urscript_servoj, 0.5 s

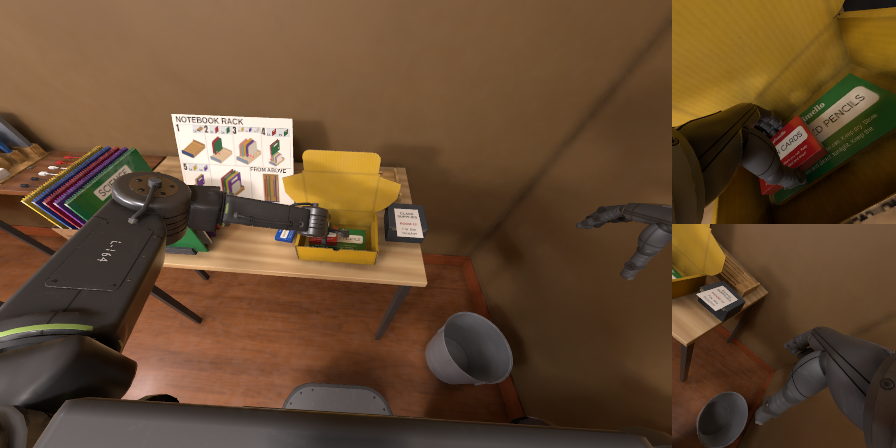R joints -58 70 82 128 83 -78 18, 364 -438 296, 0 0 -100, 100 0 0, 81, tips 13 -10 103, 18 89 104, 3 90 105, -11 90 102, -24 88 86. L joints 83 22 -117 90 39 -55 93, 569 57 30, 0 0 -100, -100 3 0, 57, tips 12 -4 105, 18 -73 105, 3 -73 105, -11 -73 102, -23 -74 92. Torso joints 721. Base. Head 3 50. Camera 130 2 607, 64 3 -76, 5 -100 0
servoj([-1.0204, 1.2142, 1.4244, 2.2264, 1.4527, -1.3641, 0.3089]) # right
rq_move(0) # right
set_thumb([0.013, -0.010, 0.103]) # right
set_index([0.018, 0.089, 0.104]) # right
set_middle([0.003, 0.090, 0.105]) # right
set_ring([-0.011, 0.090, 0.102]) # right
set_little([-0.024, 0.088, 0.086]) # right
servoj([1.4490, 0.3904, -2.0374, 1.5657, 0.6811, -0.9520, 1.6248]) # left
rq_move(75) # left
set_thumb([0.012, -0.004, 0.105]) # left
set_index([0.018, -0.073, 0.105]) # left
set_middle([0.003, -0.073, 0.105]) # left
set_ring([-0.011, -0.073, 0.102]) # left
set_little([-0.023, -0.074, 0.092]) # left
set_torso([0.721])
set_base([0.000, 0.000, 0.0000])
set_head([0.0483, 0.8683])

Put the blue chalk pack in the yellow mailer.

servoj([1.4499, 0.3910, -2.0373, 1.5667, 0.6817, -0.9525, 1.6246]) # left
rq_move(0) # left
set_thumb([0.012, 0.015, 0.101]) # left
set_index([0.018, -0.091, 0.102]) # left
set_middle([0.003, -0.093, 0.103]) # left
set_ring([-0.011, -0.093, 0.100]) # left
set_little([-0.023, -0.090, 0.084]) # left
set_base([0.000, 0.000, 0.0002])
